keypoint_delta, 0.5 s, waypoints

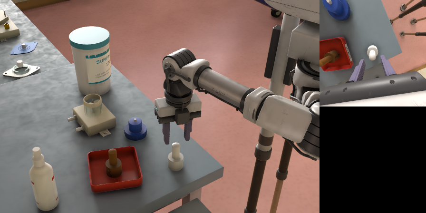R 46 740 885, -1 100 1, 96 0 27, 45. Camera 845, 0 59 81, 100 0 0

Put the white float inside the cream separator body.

R499534501506501501494501498
